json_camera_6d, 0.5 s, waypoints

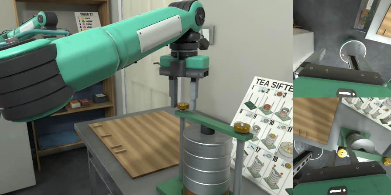R 93 16 622, 2 96 26, 85 12 -51, 40. L -472 -177 1242, 2 96 26, 51 22 -83, 110. Base. Camera 419, -2 -97 -26
{"right": {"position": [0.093, 0.016, 0.622], "rotation": [0.519, -0.239, 0.821, 0.855, 0.117, -0.506], "gripper": 0.040}, "left": {"position": [-0.472, -0.177, 1.242], "rotation": [0.860, -0.148, 0.489, 0.511, 0.217, -0.832], "gripper": 0.110}, "base": [0.000, 0.000, 0.000]}

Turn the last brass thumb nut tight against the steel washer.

{"right": {"position": [0.092, 0.016, 0.622], "rotation": [-0.543, -0.209, 0.813, 0.839, -0.163, 0.518], "gripper": 0.040}, "left": {"position": [-0.472, -0.177, 1.241], "rotation": [0.860, -0.148, 0.489, 0.511, 0.217, -0.832], "gripper": 0.110}, "base": [0.000, 0.000, 0.000]}
